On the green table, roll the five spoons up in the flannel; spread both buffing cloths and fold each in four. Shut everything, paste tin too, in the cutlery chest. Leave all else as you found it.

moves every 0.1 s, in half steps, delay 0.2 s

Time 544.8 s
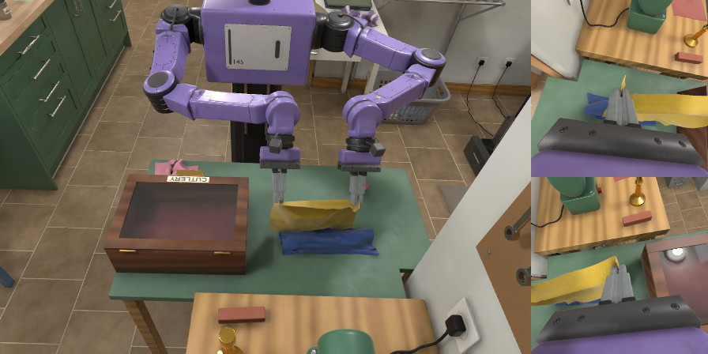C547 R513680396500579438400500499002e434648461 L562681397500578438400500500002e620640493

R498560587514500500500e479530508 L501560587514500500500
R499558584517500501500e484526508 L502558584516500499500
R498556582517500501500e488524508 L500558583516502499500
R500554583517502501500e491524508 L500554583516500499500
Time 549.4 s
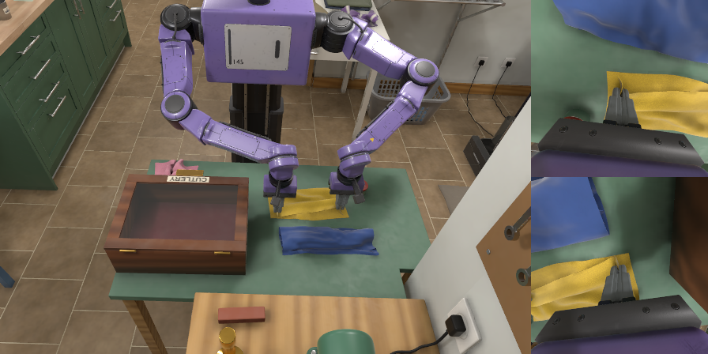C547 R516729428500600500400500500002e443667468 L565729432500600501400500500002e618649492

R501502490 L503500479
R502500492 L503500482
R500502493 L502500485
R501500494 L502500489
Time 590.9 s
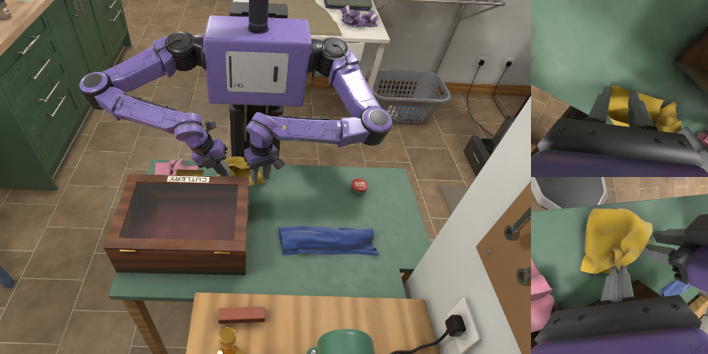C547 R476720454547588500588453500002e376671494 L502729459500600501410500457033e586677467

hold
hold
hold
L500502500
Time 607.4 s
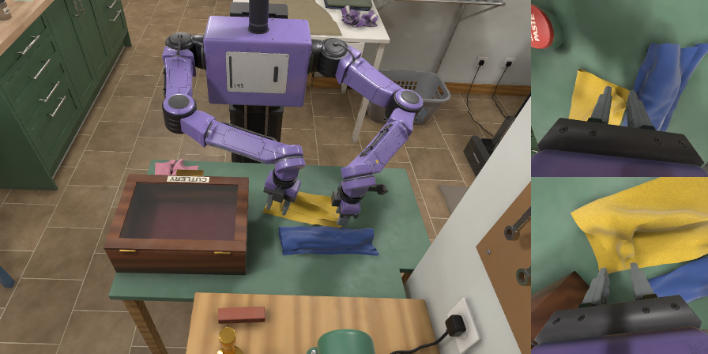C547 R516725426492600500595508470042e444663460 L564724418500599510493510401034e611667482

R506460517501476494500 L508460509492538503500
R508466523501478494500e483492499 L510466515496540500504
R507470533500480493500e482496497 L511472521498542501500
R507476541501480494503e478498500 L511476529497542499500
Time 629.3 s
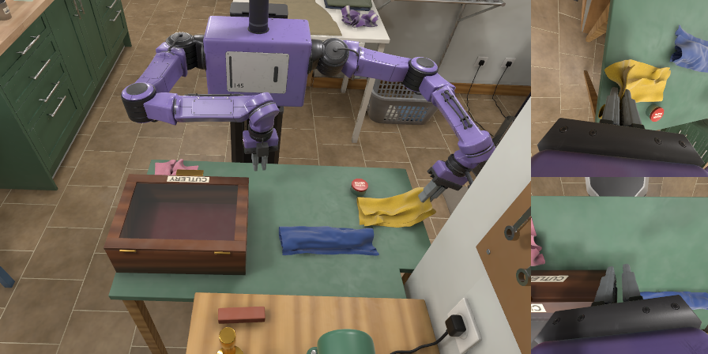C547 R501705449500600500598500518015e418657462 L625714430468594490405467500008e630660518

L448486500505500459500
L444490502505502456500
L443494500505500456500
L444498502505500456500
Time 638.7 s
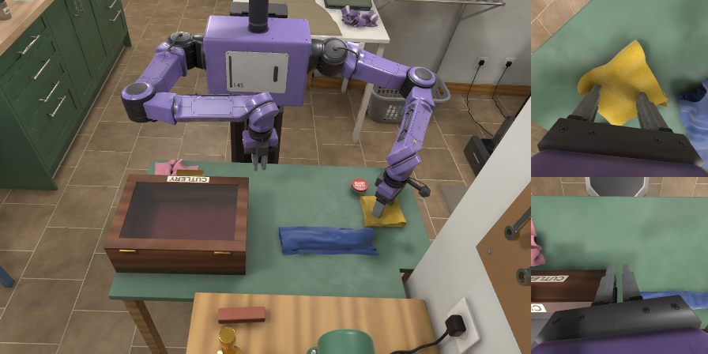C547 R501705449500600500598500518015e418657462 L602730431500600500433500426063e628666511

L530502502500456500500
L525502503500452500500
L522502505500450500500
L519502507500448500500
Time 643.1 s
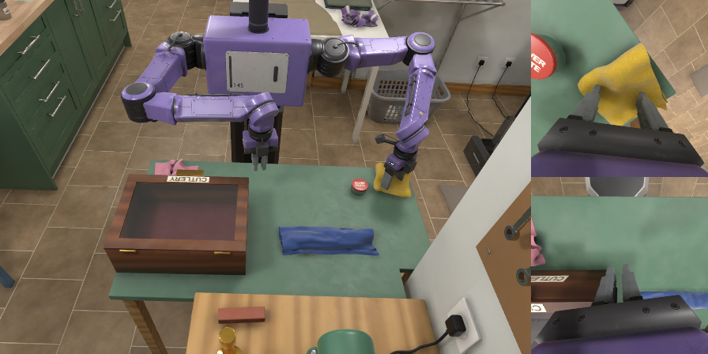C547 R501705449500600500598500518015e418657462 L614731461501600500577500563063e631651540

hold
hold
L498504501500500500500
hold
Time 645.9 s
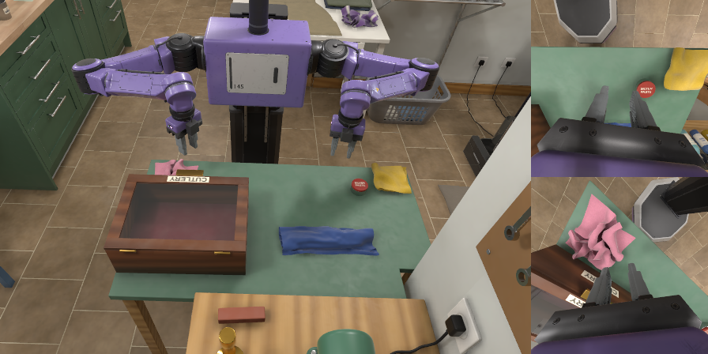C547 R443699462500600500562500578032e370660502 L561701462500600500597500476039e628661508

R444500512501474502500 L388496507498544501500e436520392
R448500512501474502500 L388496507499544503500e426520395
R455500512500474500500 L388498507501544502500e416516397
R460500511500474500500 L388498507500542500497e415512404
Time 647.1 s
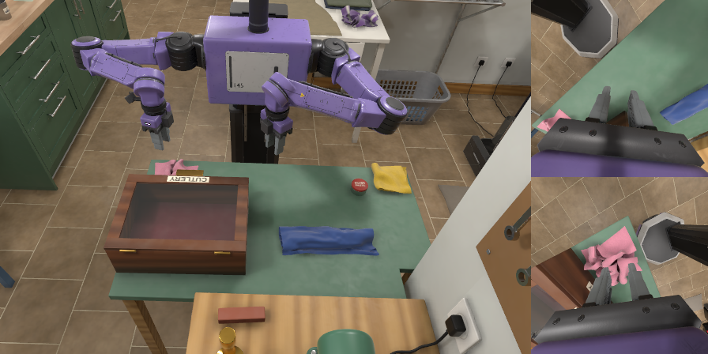C547 R424700467500600500527500596032e363656524 L508700465500600500558500419033e587667465

R488516508500482500500 L393514511498540501500e393526478
R491516508500482500500 L395516510499540503500e390530487
R493516507500482500500 L395518510499540503500e394530494
R494518506500482500500 L396520512499538503500e394532501
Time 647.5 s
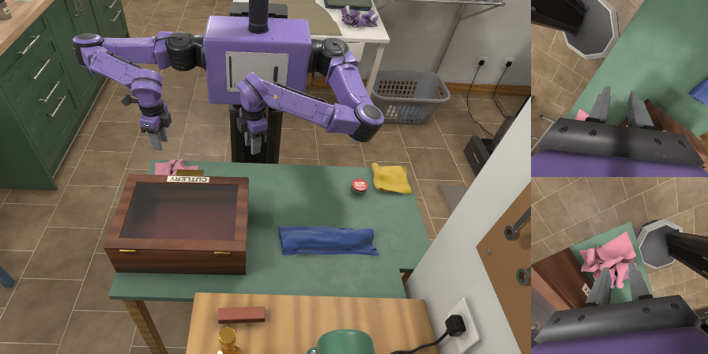C547 R422702468500600500517500598032e363655528 L491702467500600500540500408033e570670461

R494518506500484500500 L400520511498536501500e400530507
R496518505500486500500 L409518510498532501500e410530512
R498514504500488500500 L427514508499526503500
R499510503 L445512507499520503500
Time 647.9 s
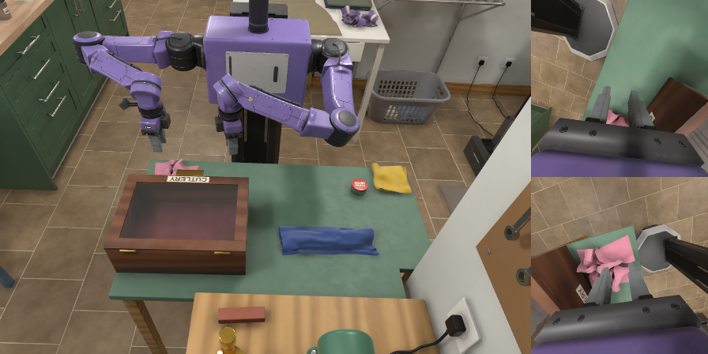C547 R421705469500600500508500600032e363655530 L475705469500600500520500402033e553674461

R501506502500494500500 L466508503501512502500
hold
hold
hold
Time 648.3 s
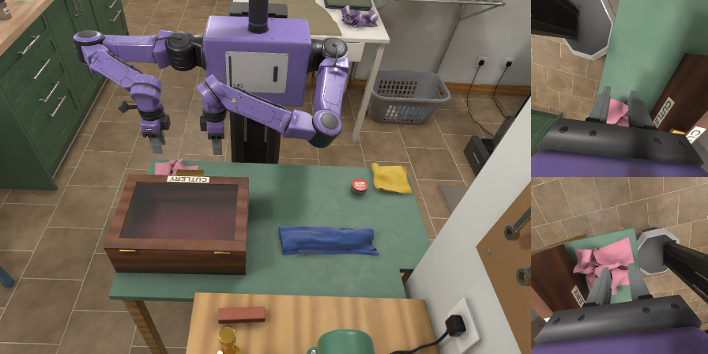C547 R421707470500600500503500600032e363655530 L466707470500600500509500400033e546676463

hold
hold
hold
L503500501
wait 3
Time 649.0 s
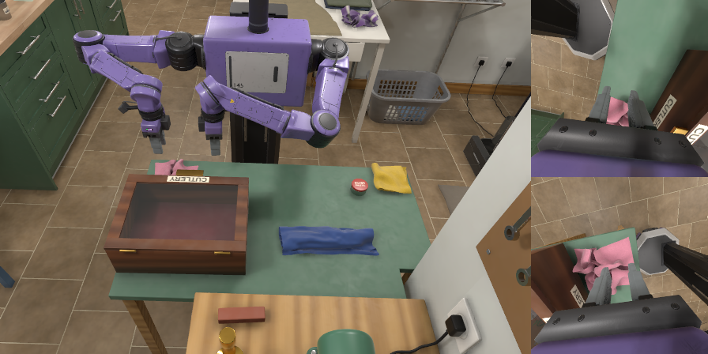C547 R421707470500600500503500600032e363655530 L466707469500600500509500400033e546676463

hold
R497504502 L491504501500502500500
R492510505 L481510503
R487520509500498500500 L467520504500506500500e473500506
R480528510 L457528506
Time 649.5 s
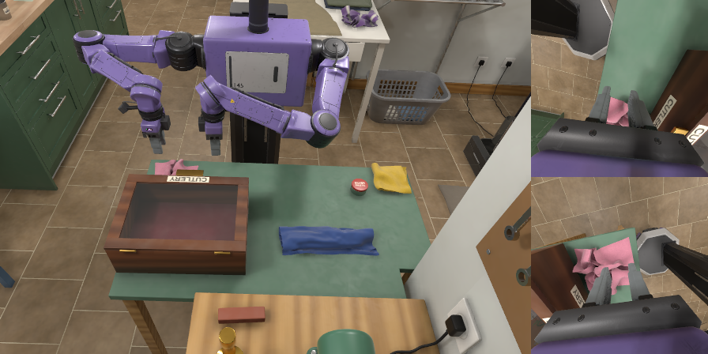C547 R421707470500600500503500600032e363654531 L465707470500600500508500400033e545677463

R480536510 L449536506497508499500
R480542510500498500500 L447540506498508501500
R482546509500496500500 L451544505498510501500
R484548508e501490516 L456548505500508500500e459538529
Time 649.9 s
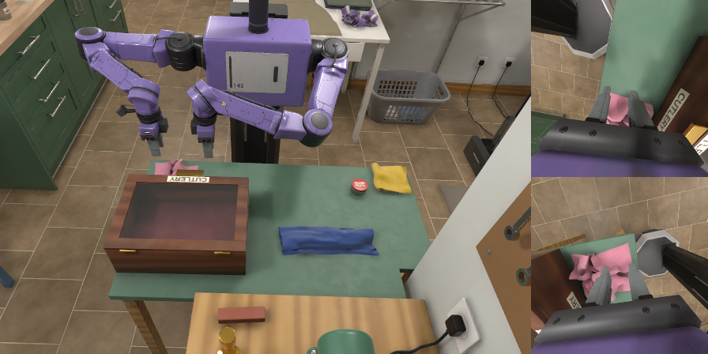C547 R418713471500600500502500600032e363654535 L458713470500600500505500400033e539678465

R488550508 L460552504500506500500e463542531
R492552505498498501500 L463554505498504501500e467542530
R493552504 L468554502e475538528
R495550503 L473550503e480532525
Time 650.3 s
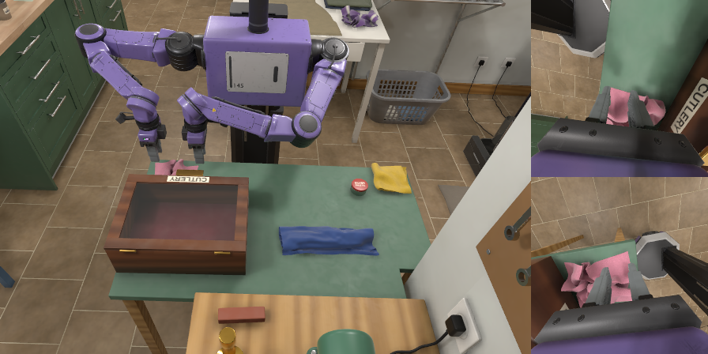C547 R415721472500600500500500600032e363653537 L451720471501600500501500400033e533684469

R497542502 L481542500e487526520
R498534501 L487534501
R500522500 L493522500
hold
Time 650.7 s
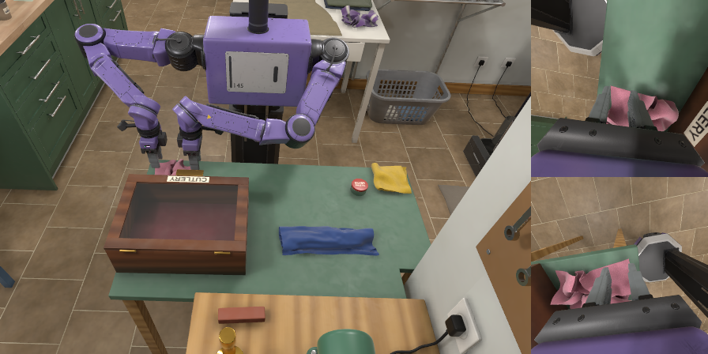C547 R415728473500600500500500600032e363653536 L447728471500600499500499400033e530688473

hold
hold
hold
L502502499500498500500
R500502500 L501504497502496499500
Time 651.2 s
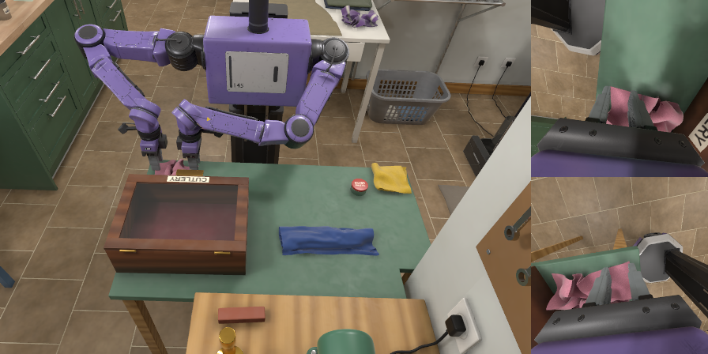C547 R415729473500600500500500600032e363654536 L447729471500600499500499400033e530689473

R500504500 L500506496502492499500
R502508499502500499500 L498506494503490501500
L497506492
R502506499 L498506494501492502500
hold
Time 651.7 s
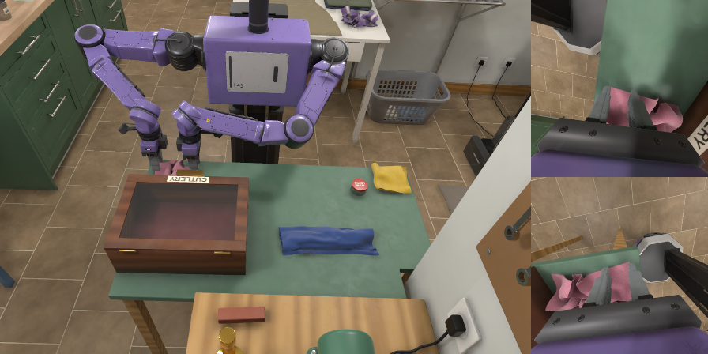C547 R415730473500600500500500600032e363654535 L447730471500600500504500400033e529689473

hold
hold
hold
L500502500
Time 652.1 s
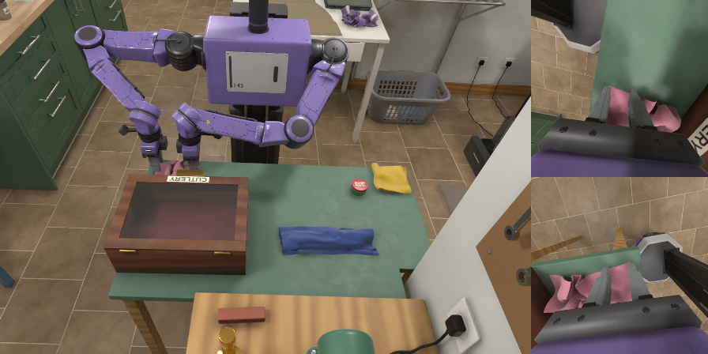C547 R415731472500600500500500600032e363654535 L446731470500600500507500400033e530689473

R500502500 L500504500
R501504502 L500506500
R501506502 L500506500
R500506500 L500506500
R500506500 L500506500
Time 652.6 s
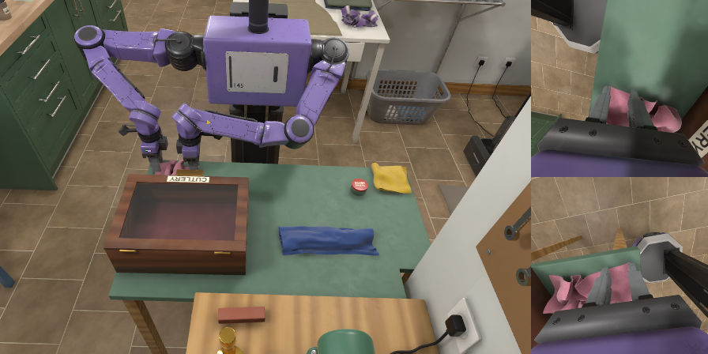C547 R415731473500600500500500600032e363654535 L446731470500600500507501400033e530689474

R500506500500500500497 L502508499500500500496
R502506499 L502508499
R501506497500500500495 L501508497500500500494
L502506496
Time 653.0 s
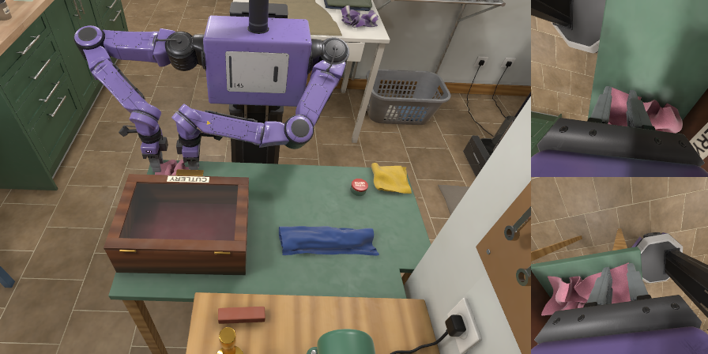C547 R415732473500600500500500600029e363654535 L446732470499600500507500400029e530689474

R500506496500500500496 L501506494501500497496
R500504496
R500504496500500500495 L500506493500500500496
R500504496 L500506493500500500500
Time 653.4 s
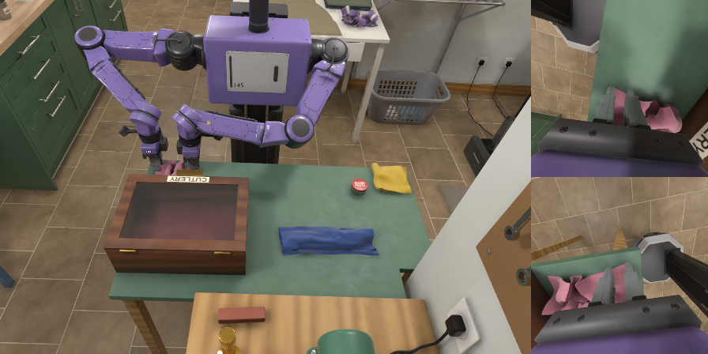C547 R415732472500600500500500600021e363654534 L446732470500600500507500400020e529689474

R500504496502500499496 L500506493500500500495
R500504493
R500506493500500500496 L501506494500500500496
R500506493500500500500 L502506492
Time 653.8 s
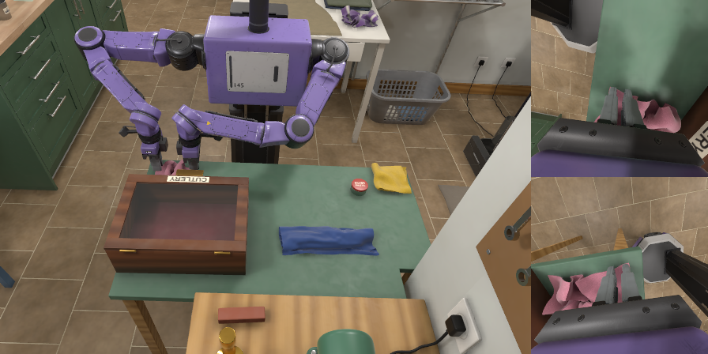C547 R415732472500600500500500600013e363655534 L446732469500600500507500400013e530689474

R498504494500500500495 L502506492500500500495
hold
R500504496
hold
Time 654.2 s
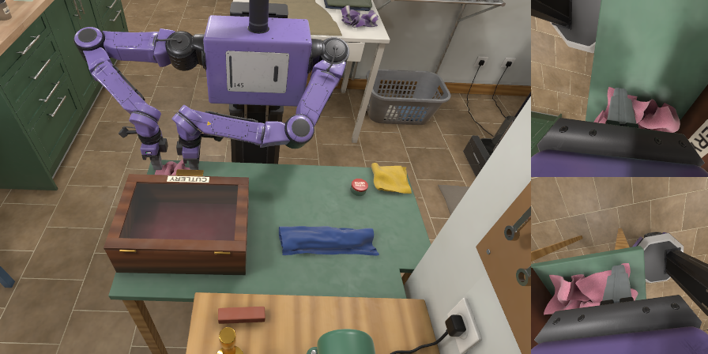C547 R415732471500600500500500600000e363655533 L447732469499600500506500400000e530689473

R500506496
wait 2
R498500497500500500507 L501502494499498498507
R500496496498500501527 L500496496499498498525
R498494494
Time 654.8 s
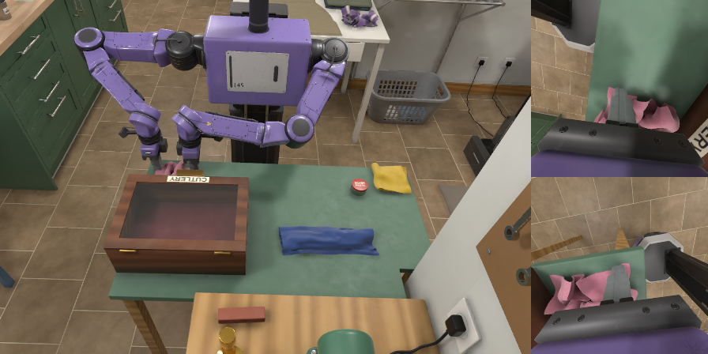C547 R415732471500600500500500600002e363655533 L447732468499600500507500400003e530689473

R501494494498500501520 L499494498499498498518
R501494494
R503498493 L501496497
hold
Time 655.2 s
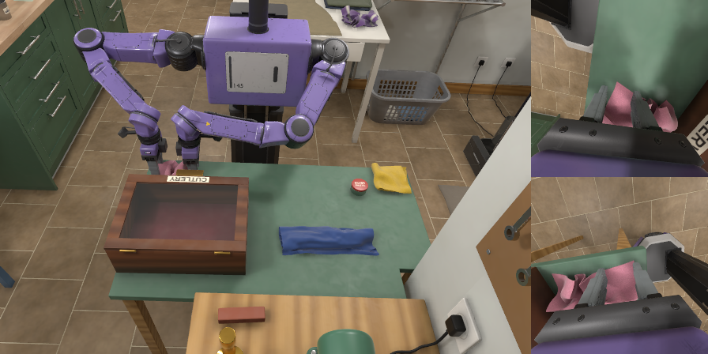C547 R415731470500600500500500600047e363655533 L446731468500600500508500400043e529688473

hold
L500500500
hold
hold
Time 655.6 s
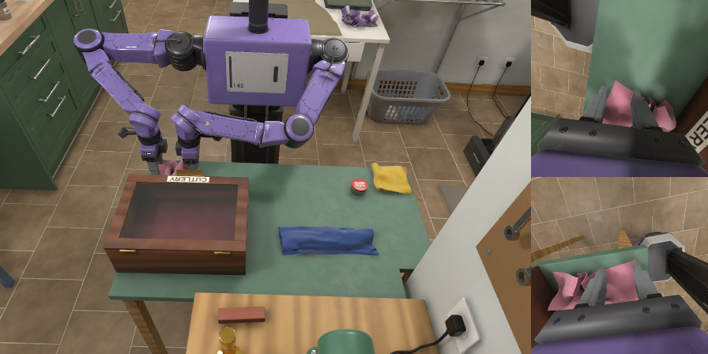C547 R415731469500600500500500600047e363656532 L446731467500600500508500400043e529688473

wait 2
L502502499502506499500
R501500502500498500500 L502502496502512499500
R502500503500496500500 L503500493500522500500
R503500505500494500500 L504500491500530500500e502508503
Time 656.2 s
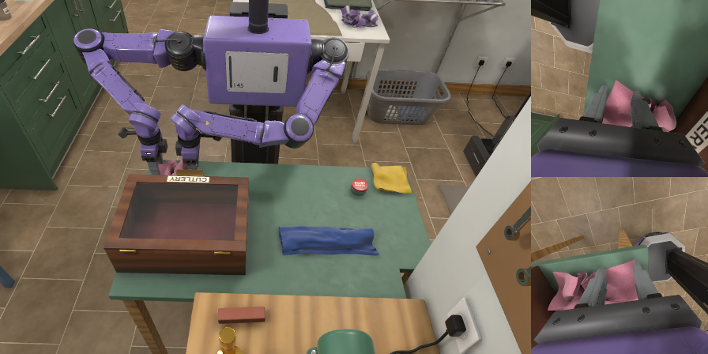C547 R415731469500600500500500600047e363656532 L447731467501600500507500400043e529688473

R503500505500494500500 L504500491500532500500e502508503
R502502506502494499500 L505502492501532502500e502510503
L505502492500528500500e504508502
R499502503500496500500 L504502495500522500500
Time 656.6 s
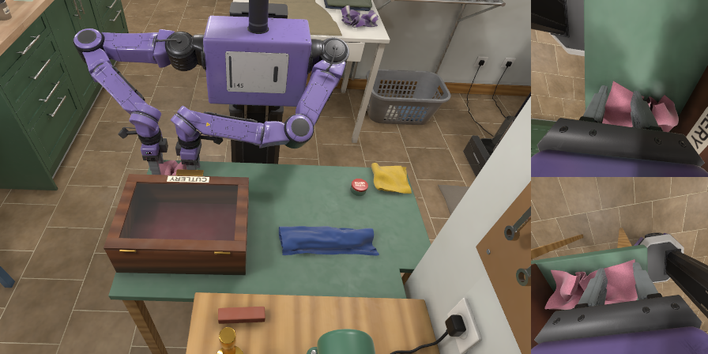C547 R415731470500600500497500600047e363655532 L447731466501600500491500400043e529689473

R501500502 L502500496500514500500
hold
hold
hold
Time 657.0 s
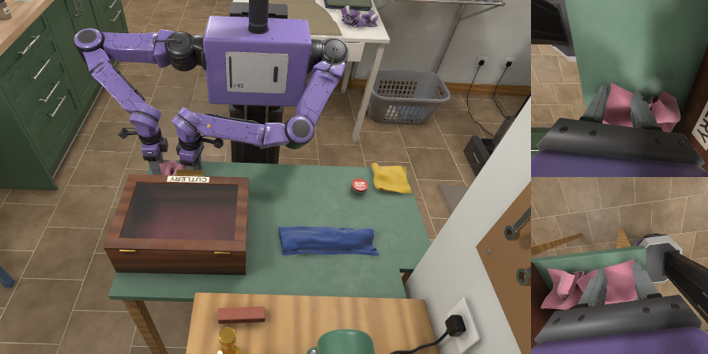C547 R415731470500600500495500600047e363655533 L447731465500600500480500402043e530689473

hold
L502500499500502500497
L501500497500506500494
L501500494500510500500
L500500493498512501500
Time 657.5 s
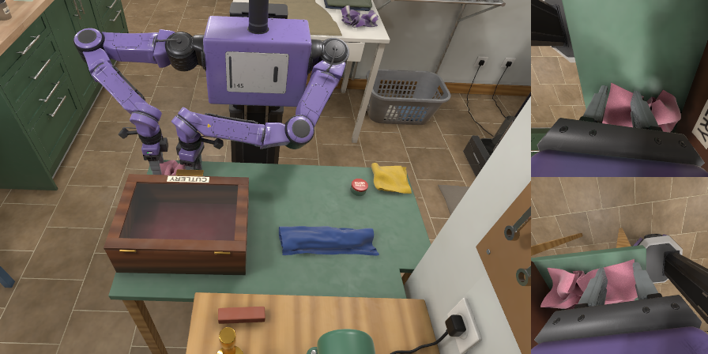C547 R416731471500600500495500600047e363655533 L447731465500600500479500402036e530689473

L500500493498510501500
L500500496498508501500
L501500497500506500500
L499500498500504500497
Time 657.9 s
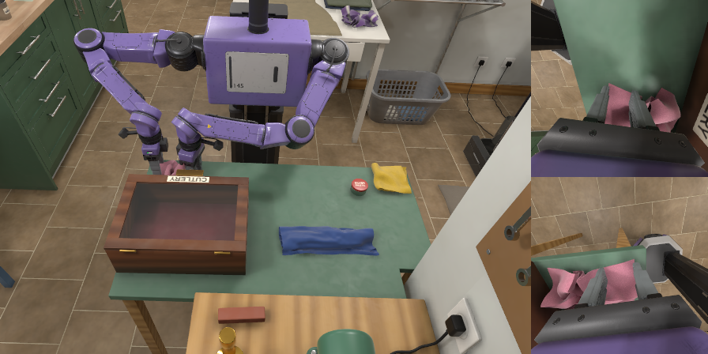C547 R416731471500600500495500600047e363655533 L447731464500600500473500404037e530689473

hold
L500500500
hold
hold
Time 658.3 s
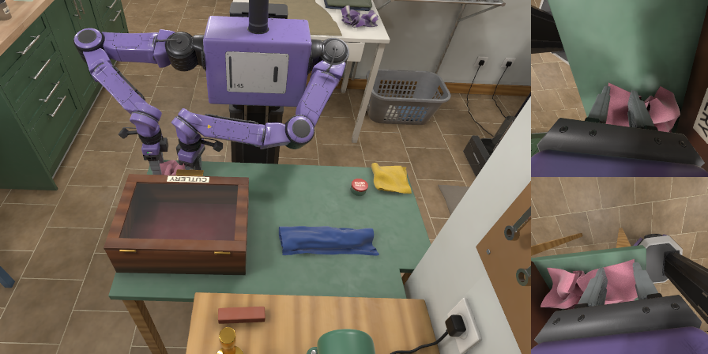C547 R416731471500600500495500600047e363655533 L447731464500600500471500404034e530689473

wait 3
R500502500 L500504500
R500504500 L500506500
R500506500 L500508500
R500508500 L500508500
R500508500
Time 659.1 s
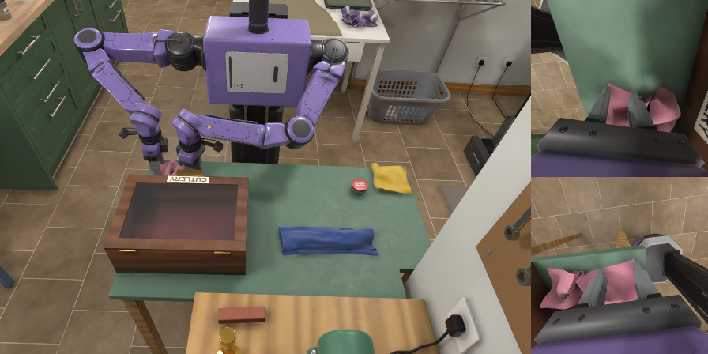C547 R416732471500600500495500600047e363656533 L447732464500600500471500404034e530689473

L500506500
R500506500
R500506500502500499495 L500506500500500500497
R501506497
R501504497500500500496 L501506497500500500497
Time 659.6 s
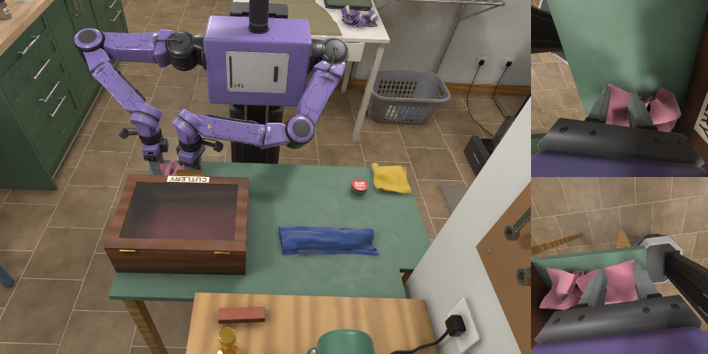C547 R416732471500600500495500600045e363656533 L447732464500600500471500404033e530689473

R500504496
R500504496500500500496 L500506496500500500497
L500504496
R500506496502500499497 L500506496500500500497
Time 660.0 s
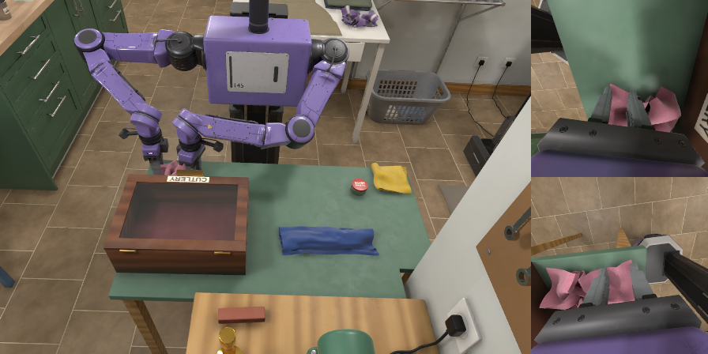C547 R416732470500600500495500600034e363656532 L447732464500600500471500404026e530689473

R498506494 L498506494
R498506494500500500495 L500506496500500500497
R500504493 L498506494
R500504496500500500497 L500506496500500500497
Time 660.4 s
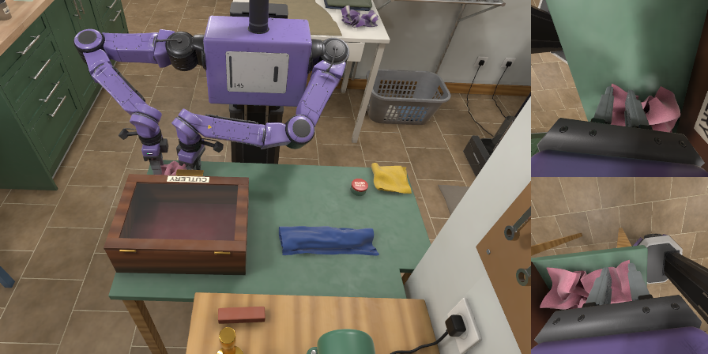C547 R416732470500600500495500600027e363656532 L447732464499600500471500404021e530689473

R501506494 L498504494
R500506496500500500496 L500506496500498500497
R501506494 L500506496
R500506496500500500496 L500506496500500500497
